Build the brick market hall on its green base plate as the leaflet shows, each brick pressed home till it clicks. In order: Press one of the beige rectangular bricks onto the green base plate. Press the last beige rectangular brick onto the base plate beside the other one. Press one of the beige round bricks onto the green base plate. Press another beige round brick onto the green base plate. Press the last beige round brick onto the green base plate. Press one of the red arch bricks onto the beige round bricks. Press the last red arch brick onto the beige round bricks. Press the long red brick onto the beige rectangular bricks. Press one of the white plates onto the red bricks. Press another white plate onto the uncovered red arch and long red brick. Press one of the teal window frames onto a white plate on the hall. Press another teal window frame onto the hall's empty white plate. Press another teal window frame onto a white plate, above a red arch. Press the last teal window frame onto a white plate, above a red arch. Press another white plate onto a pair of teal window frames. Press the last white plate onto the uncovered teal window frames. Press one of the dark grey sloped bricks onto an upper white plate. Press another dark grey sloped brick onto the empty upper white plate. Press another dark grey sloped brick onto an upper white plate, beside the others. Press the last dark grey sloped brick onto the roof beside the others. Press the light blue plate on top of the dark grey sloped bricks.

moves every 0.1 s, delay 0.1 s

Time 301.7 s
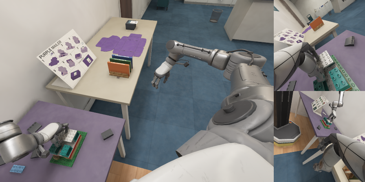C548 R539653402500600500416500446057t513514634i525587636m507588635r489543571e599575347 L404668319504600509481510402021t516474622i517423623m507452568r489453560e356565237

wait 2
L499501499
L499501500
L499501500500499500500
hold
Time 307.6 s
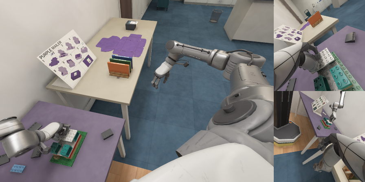C548 R539653402499600500416500446057t513514634i525587636m507588635r489543571e597576348 L401672321501600503481503402000t524434598i525437611m505456569r489460563e357563245

Lt500499507i498512459
Li498511456
Lt499500507i499510455
L499517495t499499509i499510454
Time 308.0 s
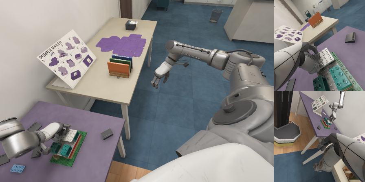C548 R539653402500600500416499446057t513514634i525587636m507588635r489543571e597576348 L401672321502600504481504402000t525434595i525438609m505456569r489460563e357564244

Lt499499508
Lt499498510i500509456
Lt499499511
L500513495t499500515
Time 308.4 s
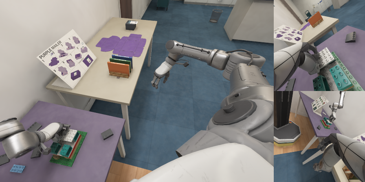C548 R539653402500600500416500446057t513514634i525587636m507588635r489543571e598576347 L401673321502600504481504402000t525435592i524438606m505456569r489460563e357564244

L500512495t499500512i500509456
L500508495t498502513
L500503495t499499511
L500495495t499500512i499509456
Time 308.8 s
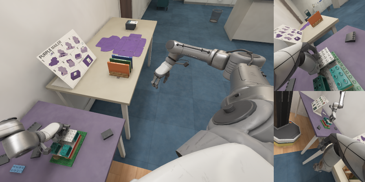C548 R539653402500600500416500446057t513514634i525587636m507588635r489543571e598575347 L402672320501600502481503402000t525435592i524438607m505456569r489460563e357564244

L500486495t499500509
L501476497499500501500t498503512i499511461
L501471498t499501512i498511466
L500474499t499500510i499510468
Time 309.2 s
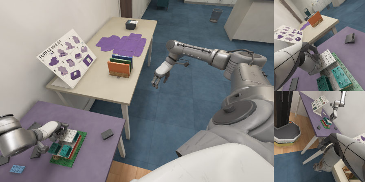C548 R539653401500600500416500446057t513514634i525587636m507588635r489543571e599575346 L402665319500600500482500402000t525435593i524439607m505456569r489460563e357558243

L500482499t499499509
L500491499
L500496498i499510468
L500499498
